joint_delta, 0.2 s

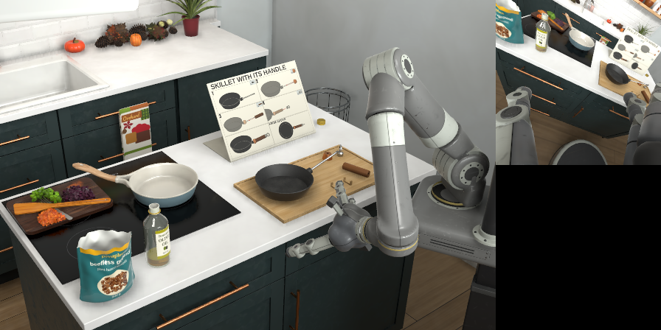R joints -38 38 55 117 -123 132 173, 337 359 1159, 80 -40 -44, -26 -90 35, 152, tips 0 -93 176, 30 123 159, 0 90 178, -30 123 159. Torso joints 845. Base. Camera -102 1642 2099, 38 -78 -49, -90 -44 0

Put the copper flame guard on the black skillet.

R531491512513528486471489t500511500i500502498m500489500r500502498 B500500500
